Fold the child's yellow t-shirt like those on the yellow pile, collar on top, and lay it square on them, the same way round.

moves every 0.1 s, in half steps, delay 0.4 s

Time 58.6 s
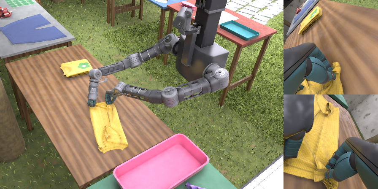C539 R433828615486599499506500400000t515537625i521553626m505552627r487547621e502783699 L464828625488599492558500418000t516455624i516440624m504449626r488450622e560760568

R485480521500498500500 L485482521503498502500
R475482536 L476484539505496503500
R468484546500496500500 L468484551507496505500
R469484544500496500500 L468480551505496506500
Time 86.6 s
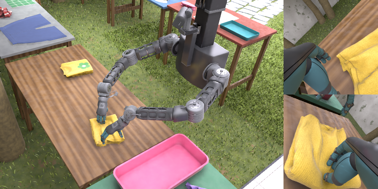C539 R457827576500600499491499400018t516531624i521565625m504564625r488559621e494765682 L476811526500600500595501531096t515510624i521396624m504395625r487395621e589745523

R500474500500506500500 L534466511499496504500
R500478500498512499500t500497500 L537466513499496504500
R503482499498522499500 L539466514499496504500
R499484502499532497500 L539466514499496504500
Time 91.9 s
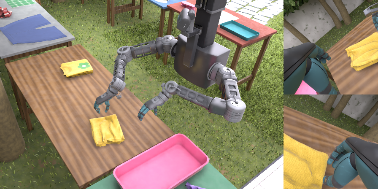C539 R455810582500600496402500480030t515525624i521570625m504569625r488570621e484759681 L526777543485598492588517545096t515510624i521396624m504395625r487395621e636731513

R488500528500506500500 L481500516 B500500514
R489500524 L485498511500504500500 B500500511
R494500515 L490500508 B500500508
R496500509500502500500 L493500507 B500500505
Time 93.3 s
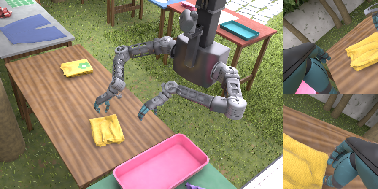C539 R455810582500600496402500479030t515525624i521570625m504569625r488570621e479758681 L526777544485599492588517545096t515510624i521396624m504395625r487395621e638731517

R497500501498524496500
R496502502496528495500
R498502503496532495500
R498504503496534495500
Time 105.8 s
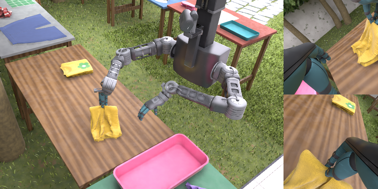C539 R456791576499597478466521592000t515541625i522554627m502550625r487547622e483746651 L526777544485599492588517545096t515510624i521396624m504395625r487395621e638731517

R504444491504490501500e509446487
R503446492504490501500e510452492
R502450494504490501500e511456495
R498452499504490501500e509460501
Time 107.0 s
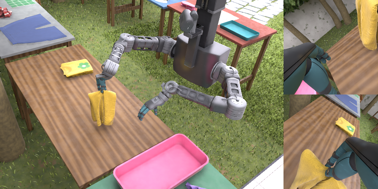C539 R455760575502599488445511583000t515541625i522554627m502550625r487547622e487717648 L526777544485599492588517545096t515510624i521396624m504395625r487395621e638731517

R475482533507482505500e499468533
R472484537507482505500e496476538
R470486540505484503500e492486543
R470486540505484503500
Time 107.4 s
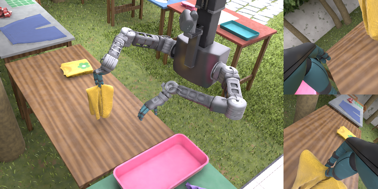C539 R450755582501600493436506576000t515541625i522554627m502550625r487547622e486710654 L526777544485599492588517545096t515510624i521396624m504395625r487395621e638731517

R467488541505484503500
R469490542507484505500
R469492542507486505500
R471494538504486505500
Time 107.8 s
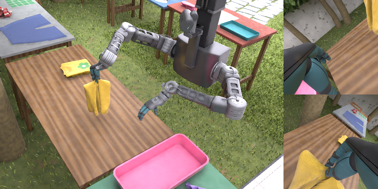C539 R444752590499600497426501568000t515541625i522554627m502550625r487547622e486705661 L526777544485599492588517545096t515510624i521396624m504395625r487395621e638731517

R473496535503488502500
R477496530503490502500
R480496525503492502500e499496526
R485498521502494501500e500496522
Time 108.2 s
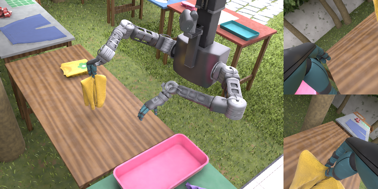C539 R438750598496600501419496559000t515541625i522554627m502550625r487547622e484704670 L526777544485599492588517545096t515510624i521396624m504395625r487395621e638731517

R489500516502494501500e500498517
R492500512
R495500507
R498500503
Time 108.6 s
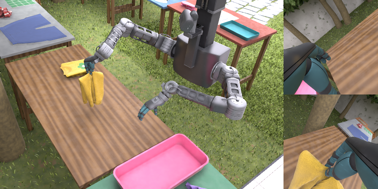C539 R433749604495600503416494553000t515541625i522555627m502550625r487547622e483705677 L526777544485599492588517545096t515510624i521396624m504395625r487395621e638731517

hold
hold
hold
hold
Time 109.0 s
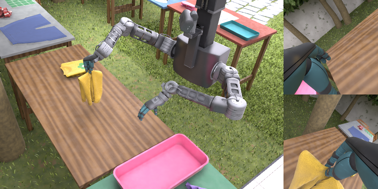C539 R432749606494600503415493552000t515541625i522555627m502550625r487547622e483705680 L526777544485599492588517545096t515510624i521396624m504395625r487395621e638731517

hold
hold
hold
hold
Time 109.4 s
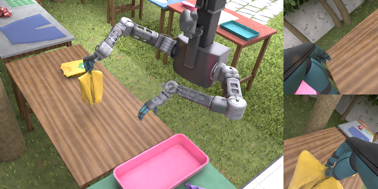C539 R432749607494600503415493552000t515541625i522555627m502550625r487547622e483705680 L526777544485599492588517545096t515510624i521396624m504395625r487395621e638731517

hold
hold
hold
hold
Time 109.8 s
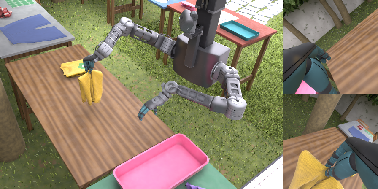C539 R432749607494600503415493552000t515541625i522555627m502550625r487547622e483705680 L526777544485599492588517545096t515510624i521396624m504395625r487395621e638731517

hold
hold
hold
hold
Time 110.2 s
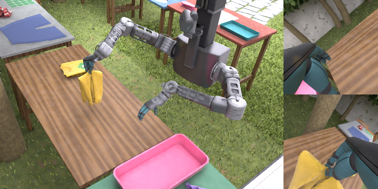C539 R432749607494600503415493552000t515541625i522555627m502550625r487547622e483705680 L526777544485599492588517545096t515510624i521396624m504395625r487395621e638731517

R499498502500498500500
R496498502
R493498507502498501500
R490500510503496502500
R490500515502494504500
R488498518502494504500
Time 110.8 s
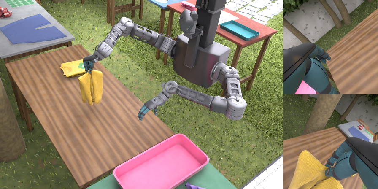C539 R432749607494600503414493551000t515541625i522555627m502550625r487547622e483705680 L526777544485599492588517545096t515510624i521396624m504395625r487395621e638731517

R481498524502492504500
R477498526503490502500
R477498530504490505500
R475496533504488505500
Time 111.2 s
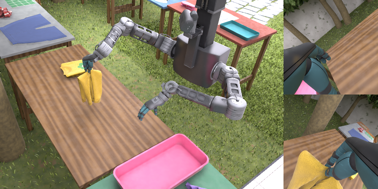C539 R430749609493600505413491549000t515541625i522555627m502550625r487547622e483705682 L526777544485599492588517545096t515510624i521396624m504395625r487395621e638731517

R471498538505486506500
R466498542505486506500e502506543
R464498546505484506500e503506546
R463496547506482509500
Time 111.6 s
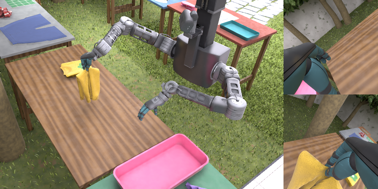C539 R426749614490599506411488543000t515541625i522555627m502550625r487547622e482706688 L526777544485599492588517545096t515510624i521396624m504395625r487395621e638731517

R459500552508482510500
R460500555508482510500e501538554
R458500558506480509500
R458500558506480509500
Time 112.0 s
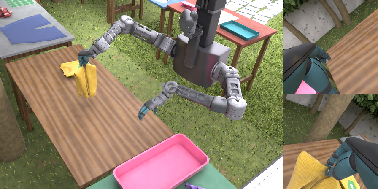C539 R419748623485598509407483533000t516541625i522555627m502550625r487547622e483708696 L526776544485599492588517545096t515510624i521396624m504395625r487395621e638731517

R458500558506482509500
R459502557506482509500
R459502557505482511500
R458502558505482511500
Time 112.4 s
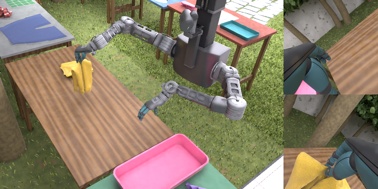C539 R410748634477597511405475519000t516541625i522555627m502549625r487547622e483715708 L526777544485599492588517545096t515510624i521396624m504395625r487395621e638731517

R458502558505482511500
R458502558505482511500
R458504558505482511500
R459504559505480511500
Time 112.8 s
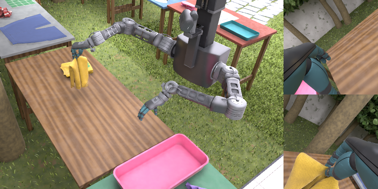C539 R402748646470595512405469506000t516541625i522555627m502549625r487547622e486721718 L526777544485599492588517545096t515510624i521396624m504395625r487395621e638731517

R460504558503480509500
R459504559503482509500
R458504558503482509500
R458504558502480511500
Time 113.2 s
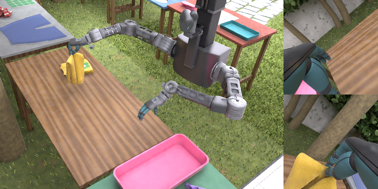C539 R393749658462592511408462492000t516542625i522555627m502549625r487547622e490729727 L526777544485599492588517545096t515510624i521396624m504395625r487395621e638731517

R459506559502480511500
R459508559503480509500
R459506559503482509500
R459506559502482511500
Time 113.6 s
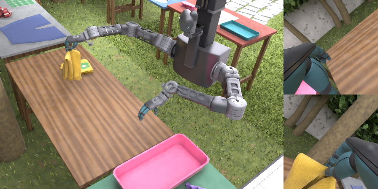C539 R384749670455589507412457479000t516542625i522555627m502549625r487547622e494734733 L526777544485599492588517545096t515510624i521396624m504395625r487395621e638731517

R460508558502482508500e504510501
R463508554502482508500
R465506551502482508500
R467508548503484507500
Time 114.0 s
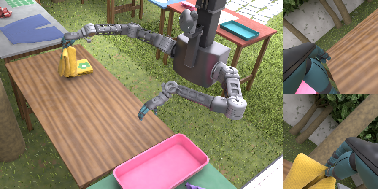C539 R375751682448585502419452466000t516542625i522555627m502549625r487547622e496738736 L526777544485599492588517545096t515510624i521396624m504395625r487395621e638731517

R471510543501486506500
R474508538501488506500
R478508536499490504500
R480506530501490503500
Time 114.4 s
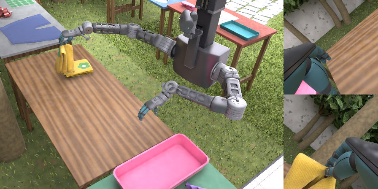C539 R368752693443582496427448455000t516542624i522555627m502549625r487547622e496739736 L526777544485599492588517545096t515510624i521396624m504395625r487395621e638731517

R482506526502492501500
R485504521501494503500
R488504518501494503500
R490504515
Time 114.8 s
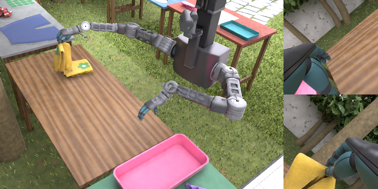C539 R362754701441580491434446449000t516542624i522555627m502549625r487547622e494736733 L526777544485599492588517545096t515510624i521396624m504395625r487395621e638731517

R493502507502496501500
R497500505
hold
hold
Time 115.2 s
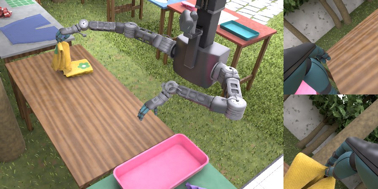C539 R359755706441580488437445445000t516542624i522555627m502549625r487547622e491734729 L526777544485599492588517545096t515510624i521396624m504395625r487395621e638731517

hold
hold
hold
hold
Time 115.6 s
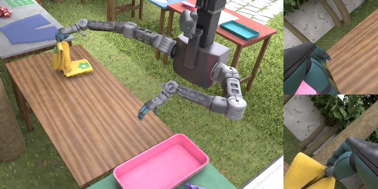C539 R358755707440579488438445444000t516542624i522555627m502549625r487547622e490733727 L526777544485599492588517545096t515510624i521396624m504395625r487395621e638731517

hold
hold
hold
hold
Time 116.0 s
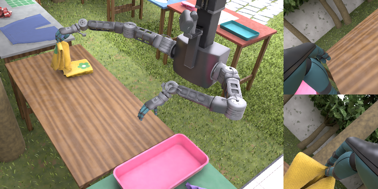C539 R358755707440579488438445444000t516542624i522555627m502549625r487547622e490733727 L526777544485599492588517545096t515510624i521396624m504395625r487395621e638731517

hold
hold
R501500498
R503498495
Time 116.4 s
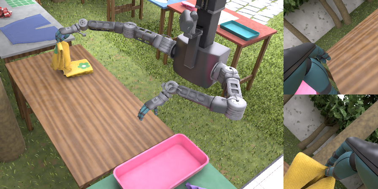C539 R358755707440579488438445444000t516542624i522555627m502549625r487547622e490733727 L526777544485599492588517545096t515510624i521396624m504395625r487395621e638731517

R506496492499500497500
R507492486501500496500
R511490481500500493500
R514488476500498493500
R520488470501498491500
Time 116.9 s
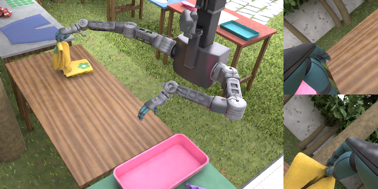C539 R359755706440579488438445444000t516542624i522555627m502549625r487547622e490733728 L526777544485599492588517545096t515510624i521396624m504395625r487395621e638731517

R523488463502498489500
R527490458502498489500
R529492454502498487500
R532496449505498486500
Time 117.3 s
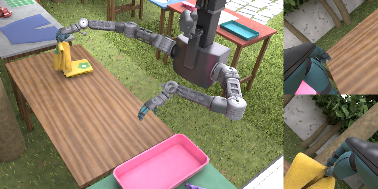C539 R361753702444582488436448443000t516542624i522555627m502549625r487547622e491733729 L526777544485599492588517545096t515510624i521396624m504395625r487395621e638731517

R534498443506498485500
R539502440506496485500
R541502436506496485500
R541504436507496486500
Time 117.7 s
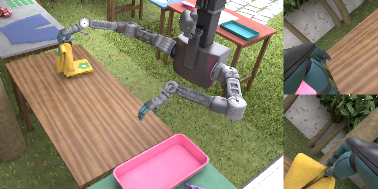C539 R367752694452587489432455442000t516542624i522555627m502549625r487547622e492734731 L526777544485599492588517545096t515510624i521396624m504395625r487395621e638731517

R540504435507496486500
R541506433506494485500
R543506435506494485500
R541506436506496485500
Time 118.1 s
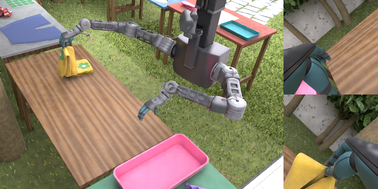C539 R375752681461592492429465439000t516542624i522555627m502549625r487547622e493734731 L526777544485599492588517545096t515510624i521396624m504395625r487395621e638731517

R541506436507496486500
R543506435509496484500e489478480
R541508436507496483500e490474479
R541506436507496486500
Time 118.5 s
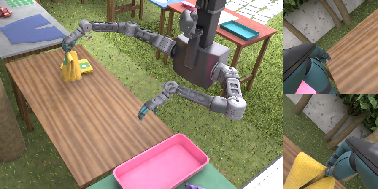C539 R384754668471596495428475435000t516542624i522555627m502549625r487547622e491732730 L526777544485599492588517545096t515510624i521396624m504395625r487395621e638731517

R543508437506494487500
R544506436505494489500
R543508437506496487500
R543508437508496488500
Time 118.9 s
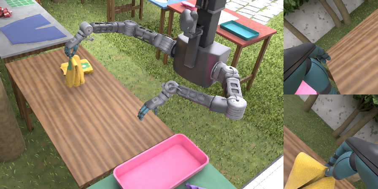C539 R393756655482598500427487432000t516542624i522555627m502549625r487547622e489728726 L526777543485598492588517545096t515510624i521396624m504395625r487395621e638731517

R543508437508494488500
R542508439507494490500
R540510442507496490500
R536508447507496490500
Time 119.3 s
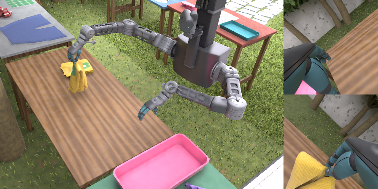C539 R402757642490599504429496430000t516542624i522555627m502549625r487547622e487725721 L526777544485599492588517545096t515510624i521396624m504395625r487395621e638731517

R533508452504496491500e492482470
R529506457503498492500e493478471
R526506462505498493500e495484475
R523506467505498493500
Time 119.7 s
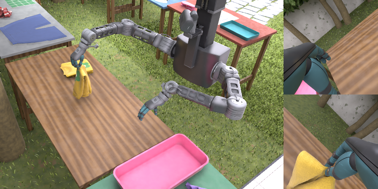C539 R411759630497600509431505427000t516542624i522555627m502549625r487547622e484722715 L526777544485599492588517545096t515510624i521396624m504395625r487395621e638731517

R518504474503498495500
R515504479502498497500
R512502482502498497500
R508502488
